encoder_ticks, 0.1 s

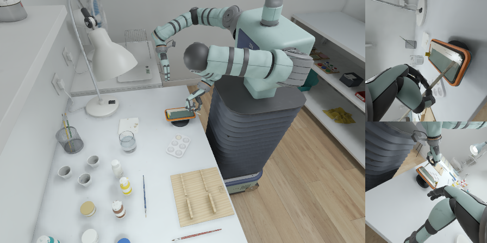R joints 40 73 -40 109 127 -74 -38, 416 -247 126, 0 0 -100, -1 100 0, 81, tips 13 -16 101, 18 94 102, 3 95 103. L joints 108 8 -113 118 112 -125 168, 330 56 98, 1 58 -81, -100 1 0, 0, tips 15 -30 90, 17 -44 91, 5 -38 54. Torso joints 228. Base. Camera 547 694 756, -17 -66 -73, -98 21 4
2501,2883,1594,3289,3495,1203,1614,81,13,-16,101,18,94,102,3,95,103,3273,2141,763,3388,3319,622,3960,0,15,-30,90,17,-44,91,5,-38,54,228,0,0,2048

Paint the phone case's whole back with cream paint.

2501,2881,1592,3287,3493,1203,1614,81,13,-16,101,18,95,102,3,95,103,3273,2136,763,3398,3332,619,3975,0,16,-33,89,17,-41,88,5,-38,54,228,0,0,2048
